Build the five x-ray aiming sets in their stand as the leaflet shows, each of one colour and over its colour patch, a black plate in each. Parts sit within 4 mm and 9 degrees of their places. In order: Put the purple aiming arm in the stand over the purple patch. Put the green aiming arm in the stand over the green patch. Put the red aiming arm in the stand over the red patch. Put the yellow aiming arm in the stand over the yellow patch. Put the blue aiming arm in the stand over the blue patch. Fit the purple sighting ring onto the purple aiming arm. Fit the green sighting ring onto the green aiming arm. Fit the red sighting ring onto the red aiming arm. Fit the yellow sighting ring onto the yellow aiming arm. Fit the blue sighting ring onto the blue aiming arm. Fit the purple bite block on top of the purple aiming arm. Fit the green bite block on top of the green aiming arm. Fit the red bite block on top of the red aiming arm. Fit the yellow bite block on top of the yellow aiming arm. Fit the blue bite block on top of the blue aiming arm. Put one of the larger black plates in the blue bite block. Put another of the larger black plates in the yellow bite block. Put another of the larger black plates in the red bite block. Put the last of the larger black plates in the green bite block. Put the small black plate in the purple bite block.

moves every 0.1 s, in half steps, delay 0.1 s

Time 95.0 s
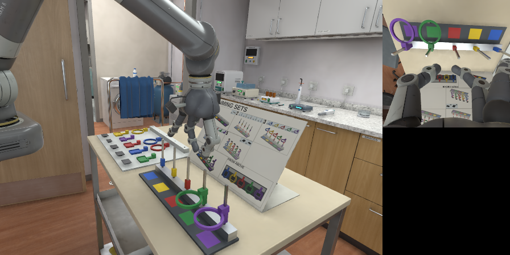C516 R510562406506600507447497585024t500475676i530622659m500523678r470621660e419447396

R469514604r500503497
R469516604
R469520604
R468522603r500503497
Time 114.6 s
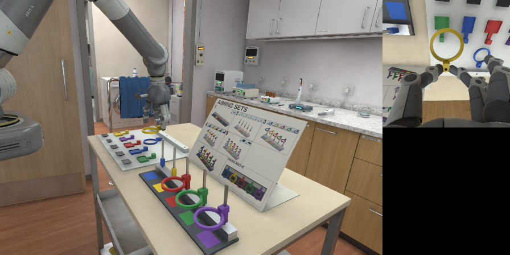C516 R474569485507599510446496584010t500482675i530595676m500515677r470594676e409442428

R537476406
R536478404
R538482403
R537488401
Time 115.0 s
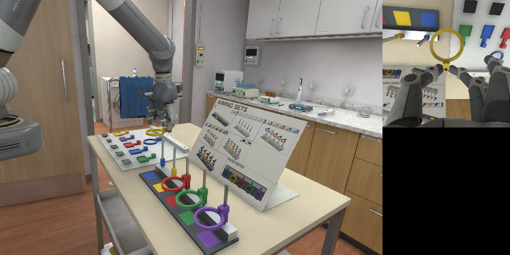C516 R482564463507599510446496584010t500482675i530595676m500515677r470594676e407439419

R537492401
R535494407500500500500
R534496412
R529498427
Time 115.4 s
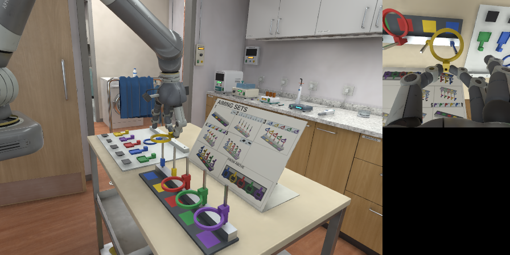C516 R490563442507599510446495584010t500482675i530595676m500515677r470594676e407439411

R520498444
R514498461
R510498478
R505500488
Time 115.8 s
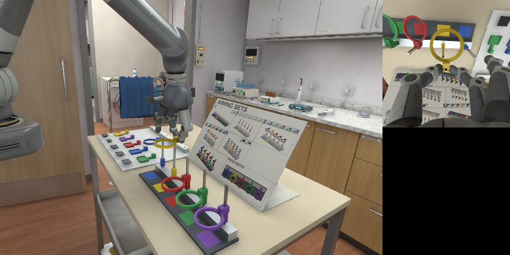C516 R494562431507599510446495584010t500482675i530595676m500515677r470594676e409440407

hold
hold
hold
R492504495
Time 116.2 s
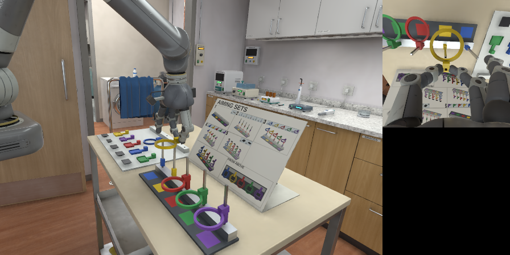C516 R495562430507599510446495584010t500482675i530595676m500515677r470594676e409440406

R485506490499500503500
R484504489
R488506491
R492508495
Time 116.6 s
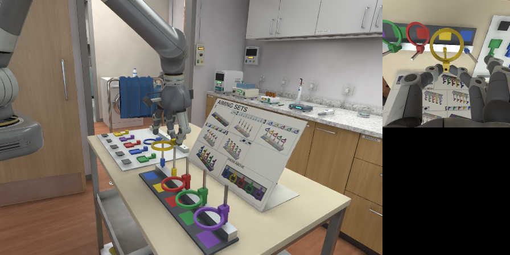C516 R492563428506599509446495584010t500482675i530595676m500515677r470594676e408439406

R497508499
R500510500
R500512500
R500510500
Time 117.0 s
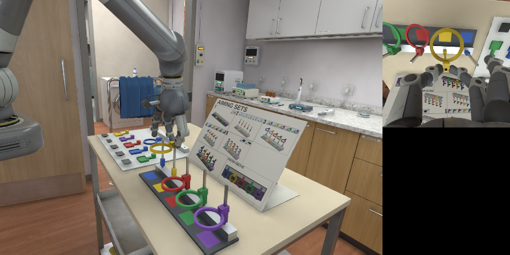C516 R491565427505599509446495584010t500482675i530595676m500515677r470594676e408439406

R500508500
hold
hold
hold
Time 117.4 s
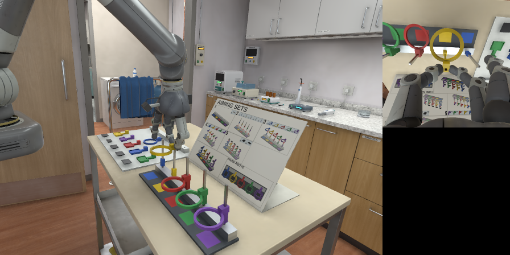C516 R491567427505599509446495584010t500482675i530595676m500515677r470594676e409440405

R500514500
R500530500
R500550500
R498562501
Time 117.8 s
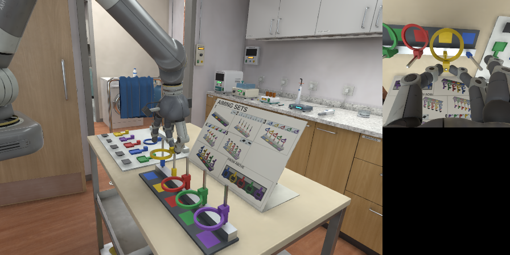C516 R491572427505599509446495584010t500482675i530595676m500515677r470594676e411441405

R498558501
R500546500
R499530498
R499516498500500500500t500512495m500479491
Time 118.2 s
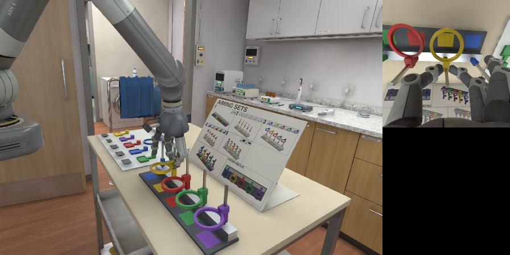C516 R491583428505599509446495584010t500482675i530595676m500515677r470594676e418445405

R500508500t500504499m500493498
R500502500t500499500m500501500
Rt500498500m500502500
Rt500497500m500503500
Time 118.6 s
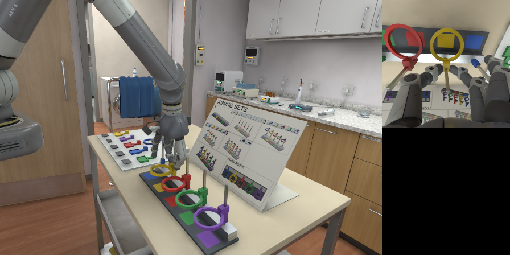C516 R491585427505599509446495584013t500481675i530595676m500517678r470594676e419446405

Rt500496500m500503500
Rt500494500i500514493m500506500r500514493
Rt500496500i500520489m500504500r500520489
Ri500520488m500503500r500522487
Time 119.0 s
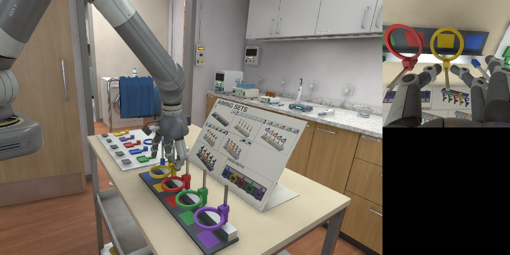C516 R491585427505599509446495584021t500476675i530601673m500521678r470600674e419446405

Ri500516489r500516489
Ri500511491r500512491
Ri500508493r500508493
hold
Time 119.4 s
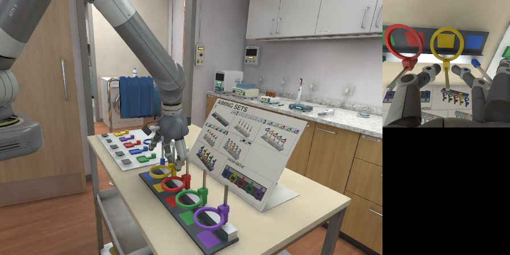C516 R491585427505599509446495584024t500475675i530621660m500523678r470619661e419446405

Ri500503497
Ri500503497
R500498500i500503497r500503497
R500486500i500503497r500503497
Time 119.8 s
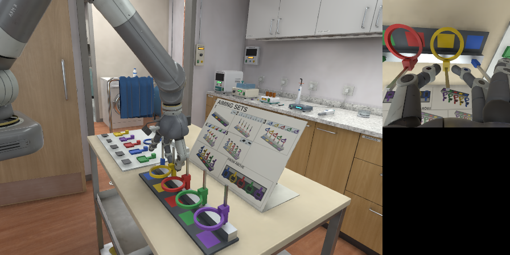C516 R491585427505599509446495584025t500475675i530619662m500523678r470620661e419446405

R500470500i500506494r500503497
R500442500r500503497
R499420503r500507494
R495414512
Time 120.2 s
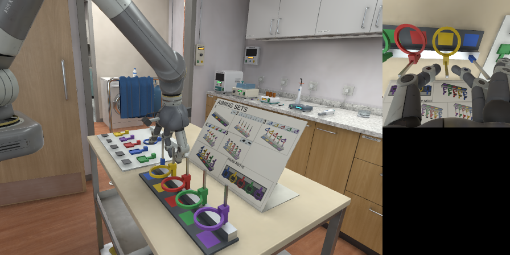C516 R491575427505599509446495584025t500475675i530619662m500523678r470617663e415443405

R493426527r500507494
R489458556
R483490580
R478514592
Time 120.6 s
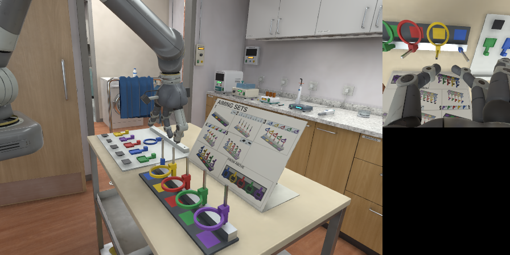C516 R489563436505599510446495584025t500475675i530619662m500523678r470624657e407438408

R476524596
R475528599
R476530600
R476530600499500498500
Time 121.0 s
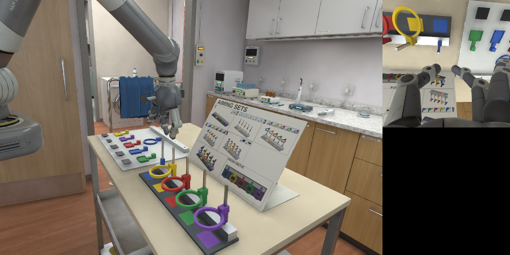C516 R484568458505599509446495584025t500475675i530619662m500523678r470625657e409440415

R477528598
R477526598501500497500
R476528596
R476528596
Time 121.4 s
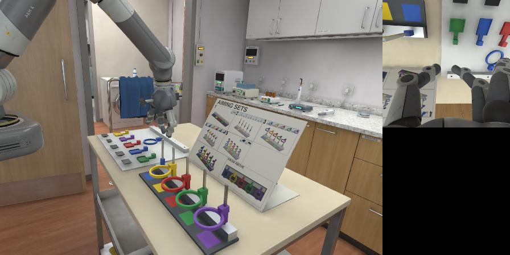C516 R479574480506599508446496584025t500475675i530619662m500523678r470625657e413444426

R477528598
R475528599
R475528599499500498500
R475528599
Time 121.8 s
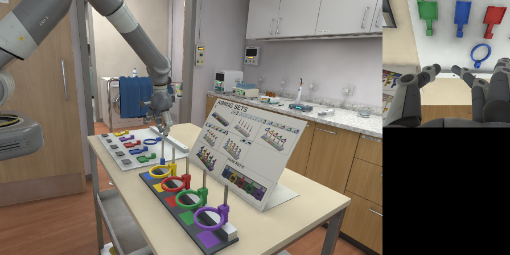C516 R474581501506600508447497584025t500475675i530619662m500523678r470625657e416449438

R476528596
R479526589
R481524581
R483518566
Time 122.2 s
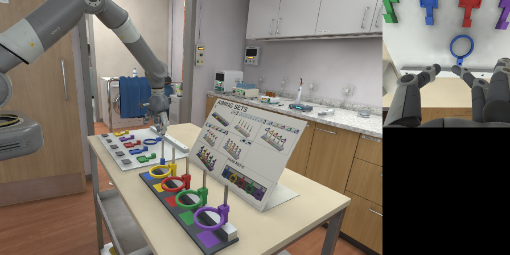C516 R469587522507600507447498585025t500475675i530619662m500523678r470625657e417458452

R488512547
R493508527
R496504516502500499500
hold
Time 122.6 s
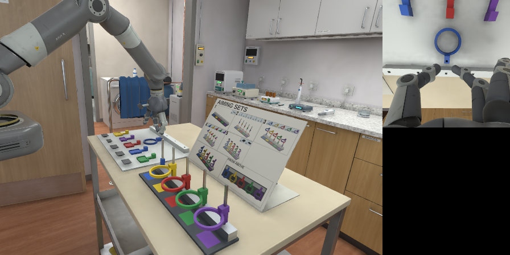C516 R466590531507600507447498584025t500475675i530619662m500523678r470625657e417463459

hold
hold
R500500500
R500502500
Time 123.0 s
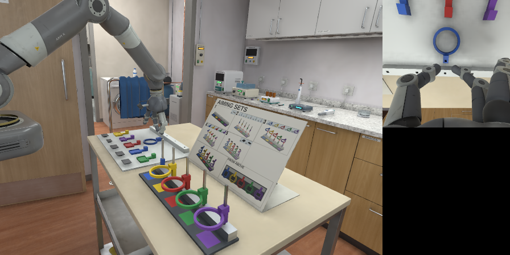C516 R466590532507599508447497584025t500475675i530619662m500523678r470625657e417463459

R500514500
R500528500
R500538500
R500540500t500502501m500498500
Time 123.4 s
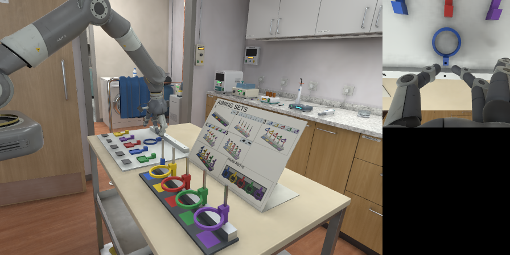C516 R466594532507599508446497584025t500475675i530619662m500523678r470625657e418465460

R500530500t500503499i500505496m500494498r500499501
R500518500t500502500i500506495m500498500r500500499
Rt500504499i500504496m500493498r500499501
Rt500500501i500504496m500502501r500501499
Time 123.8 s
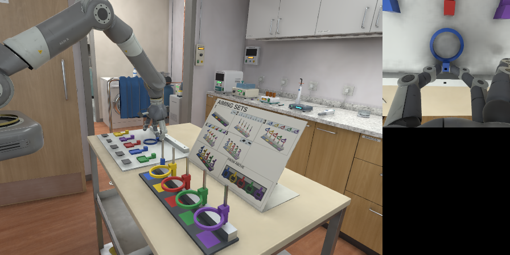C516 R466600532507599508447497585019t500477675i530622659m500519677r470623658e420468462

Ri500502498r500504496
Rt500502501m500499501r500502498
R500500500t500505500m500496500r500502498
Rm500495500
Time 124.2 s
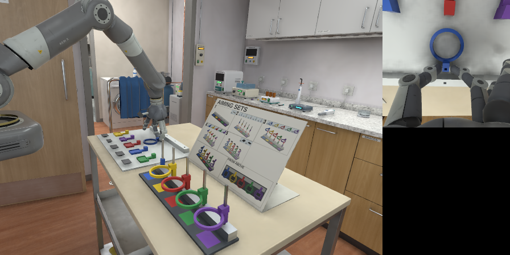C516 R466600532507599508447497584018t500478676i530625657m500519678r470622659e420468462

Rt500501500m500499500
Rt500508497i500496503m500487495r500500499
Rt500516493i500493506m500476488r500497503
Rt500520491i500493506m500471485r500493505
Rt500518492i500492506m500473487r500493506
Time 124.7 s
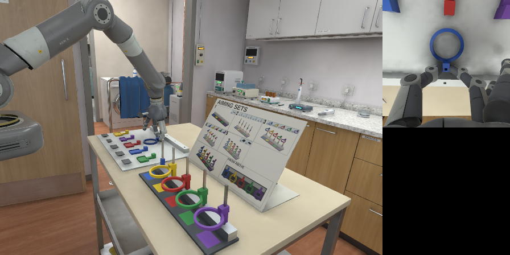C516 R466600532507599508447497584011t500481676i530622659m500515677r470619662e420468462

Rt500519492i500492506m500472487r500492506
Ri500492506m500472486r500492505
Ri500492505r500492505
R500498500i500492505
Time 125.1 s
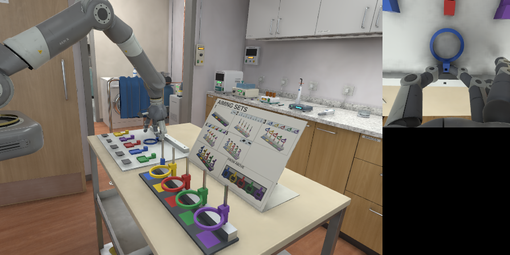C516 R466600532507599508446497584010t500482675i530613666m500515677r470612667e420468462

R501488497i500492505r500492505
R501470497t500518492i500492505m500472487r500492505
R500442493i500492505m500473487r500493504
R501422483
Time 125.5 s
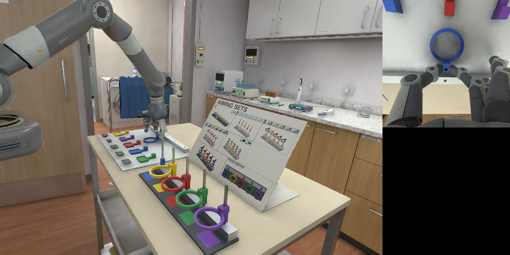C516 R466596532507599508446497584010t500482675i530604672m500515677r470604672e419466461

R508426455
R515442428i500499500r500497501
R520458409
R522468401
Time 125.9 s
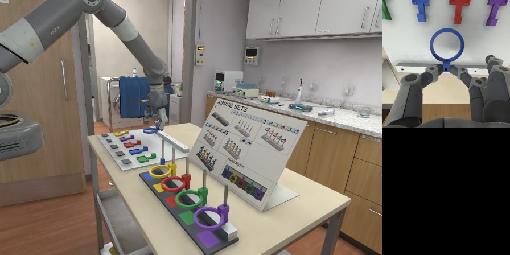C516 R468581522508599508446497584010t500482675i530598676m500515677r470600674e415456451

R521474399i500498501r500497501
R521474399
R520472400501500502500
R521472399
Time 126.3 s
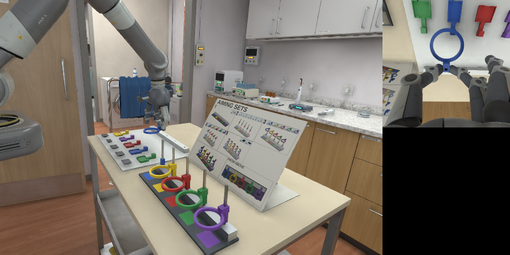C516 R473575500508599508446497584010t500482675i530597676m500515677r470596676e412447437

R521474399
R522474401499502503500
R522474401
R521474399
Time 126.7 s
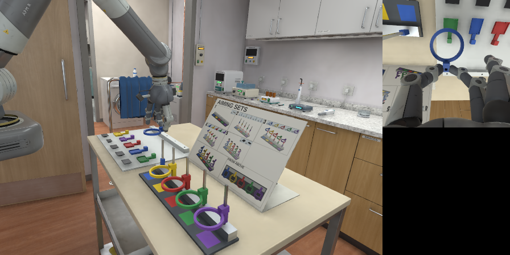C516 R477569478507599510447496585010t500482675i530596676m500515677r470595676e408441425

R518476405
R517480415
R515488431
R510494450
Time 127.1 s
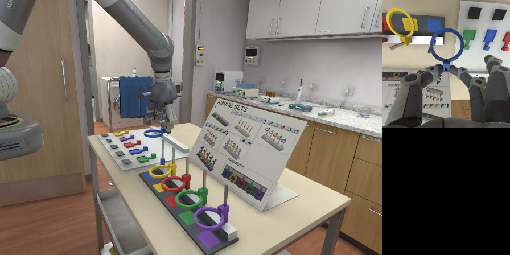C516 R481563457507599510447495585010t500482675i530596676m500515677r470595676e404438416

R507496468
R505496481
hold
hold
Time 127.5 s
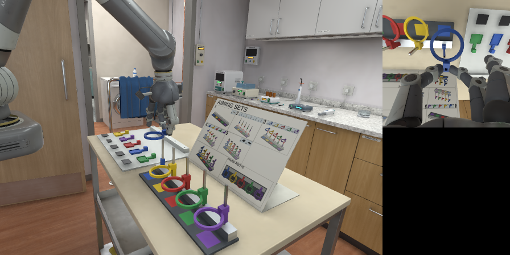C516 R483562449506599509447495585010t500482675i530596676m500515677r470595676e403437413

hold
R491504493
R484506489499498503500
R483506487499496503500
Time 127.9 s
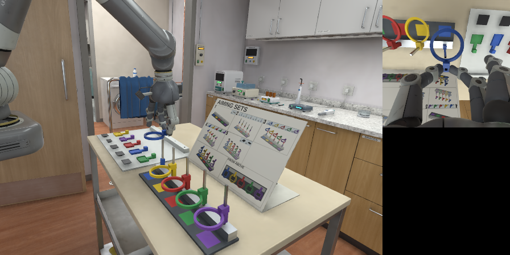C516 R482563448506599509447496585010t500482675i530596676m500515677r470595676e403437413

R488506491
R494508494
R499508498
R500510500
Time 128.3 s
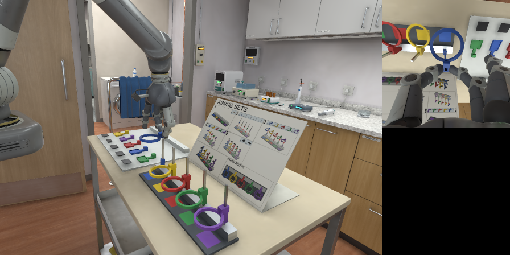C516 R480564446505599509446495584010t500482675i530596676m500515677r470595676e402436412

R500510500
R500510500
R500510500
hold
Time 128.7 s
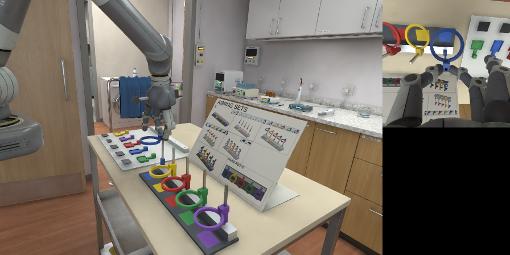C516 R480566446505599509446495584010t500482675i530596676m500515677r470595676e403437412

hold
hold
R499512498
R500530500
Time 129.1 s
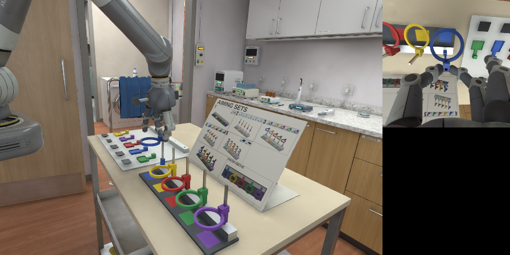C516 R480567446505599509446495584010t500482675i530596676m500515677r470595676e404437412

R500550500
R498564501
R498558501
R500544500
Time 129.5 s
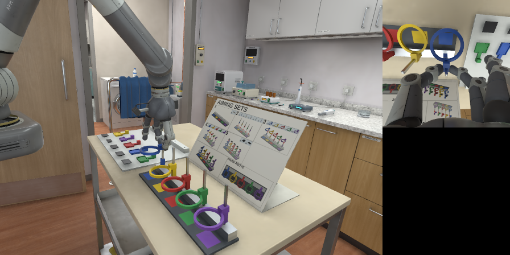C516 R480577446504600509446495584010t500482675i530596676m500515677r470595676e410440413

R500528500
R500518500t500513495m500479491r500499500
Rt500505498m500493497
Rt500499500m500501500r500501500
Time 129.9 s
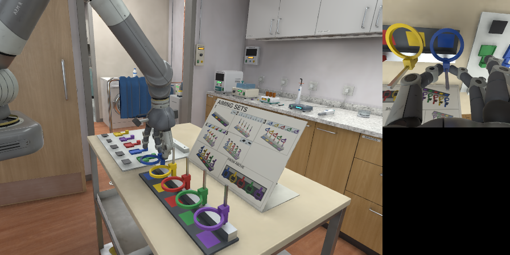C516 R480585446505600509446495584010t500482675i530596676m500515677r470595676e415443414

R497500499t500498500m500502500r500501500
Rt500496500m500502500
R500500500t500496500m500503500
Rt500496500m500503500
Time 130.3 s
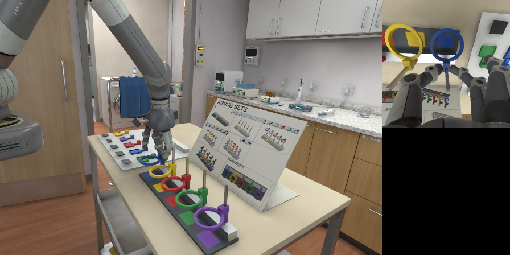C516 R479585446505599509446495584015t500480675i530596676m500518678r470596676e415443414

Ri500508496m500503500r500508496
Ri500517490m500503500r500517491
Rt500499500i500521487r500517490
Rt500499500i500520486r500516489
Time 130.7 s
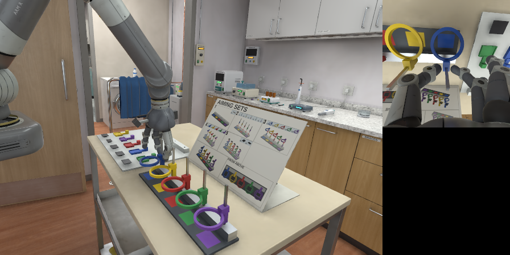C516 R480585446505599509446495584022t500476675i530602673m500521678r470603673e415443414

Ri500514490r500512491
Ri500508493r500511491
Ri500504496r500508494
Ri500503498
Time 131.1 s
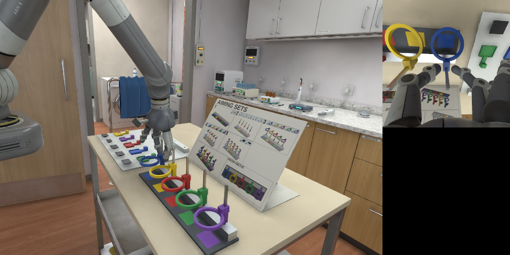C516 R480585446505599509446495584024t500475675i530623659m500522678r470620661e415443414

R500498500
R500484500
R500466500i500502498
R500438500
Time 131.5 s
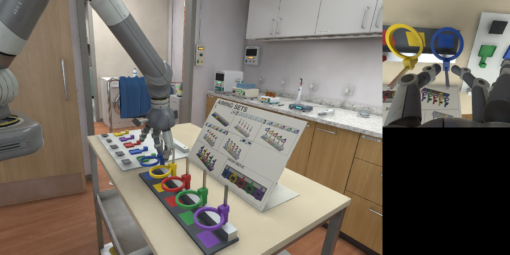C516 R480584446505599509446495584024t500475675i530624657m500522678r470625657e414443414

R498416504
R492412514
R484428528
R471464557
